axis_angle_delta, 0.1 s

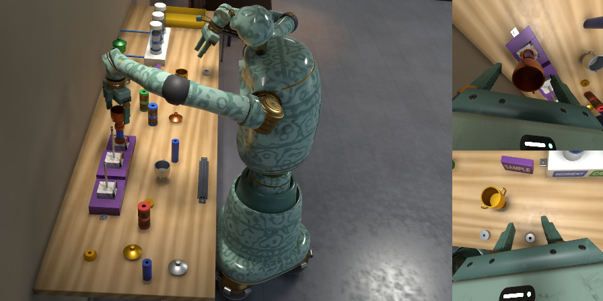R 340 -497 117, 49 13 -86, 26 -97 0, 54. L 610 112 175, 1 1 -100, -67 74 0, 102. Base. Camera 314 1604 1259, -6 -77 -63, -100 0 9

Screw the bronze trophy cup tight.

right position: 0.0 0.0 0.0
left position: 0.0 0.0 0.0; rotation: -0.02 0.00 1.00 17.3; gripper: 10.2
base: 0.0 0.0 0.0
